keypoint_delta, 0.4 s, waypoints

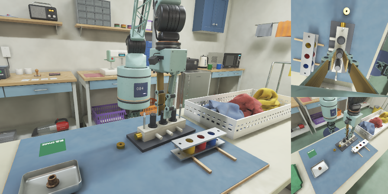R 82 234 599, 0 100 0, -56 0 83, 28. Base. Camera 354, 1 29 96, 100 -3 0

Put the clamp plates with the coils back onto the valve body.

R500496500506500492494500508 B500500500
